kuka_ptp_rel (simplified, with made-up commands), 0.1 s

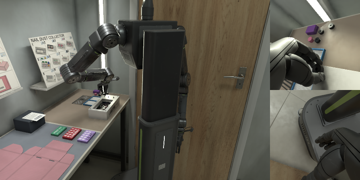R joints 2 22 -118 37 -31 -17 26, 0 -291 511, 28 -49 -82, -41 71 -57, 81, tips 13 -10 103, 18 89 104, 3 90 105, -11 90 102, -24 88 86. L joints 34 39 -79 110 4 -73 82, 428 111 836, 0 0 -100, -100 -4 0, 15, tips 13 -26 105, 21 -52 106, 5 -55 106, -8 -34 55, -18 -33 50. Torso joints 830. Base. Camera -882 588 1400, 81 -46 -36, -48 -88 2

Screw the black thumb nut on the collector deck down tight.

R: PTP_REL {A1 0.01, A2 0.00, A3 -0.02, A4 0.02, A5 0.06, A6 -0.03, A7 -0.04}
L: PTP_REL {A1 1.89, A2 2.60, A3 -1.83, A4 0.22, A5 2.57, A6 7.60, A7 -6.89}
L: GRIP(0.0)
L: SET_thumb({thumb_x -0.1, thumb_y -5.5, thumb_z -1.8})
L: SET_index({index_x -0.6, index_y 1.2, index_z -1.5})
L: SET_middle({middle_x -0.6, middle_y 2.5, middle_z -1.1})
L: SET_ring({ring_x 0.1, ring_y 0.2, ring_z -1.3})
L: SET_little({little_x -0.2, little_y -0.4, little_z -1.7})
